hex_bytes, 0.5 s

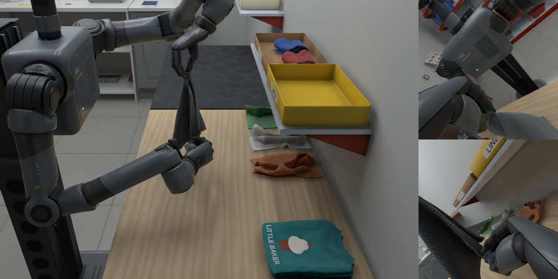R -49 627 1036, -34 18 92, 94 -1 35, 0, tips 16 48 120, 24 53 124, 6 53 122, -13 51 121. L -68 412 1083, 3 99 -13, 97 0 25, 0, tips 14 -44 121, 24 -54 124, 6 -54 124, -13 -49 121. Base. Camera 782, 0 51 86, 100 0 0

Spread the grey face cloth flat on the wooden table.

800800800800800800FFF80181C7F87FF7DE7EF8007F28048027F4800800800800800800800FFF800800800800800800800800800800800800800800800
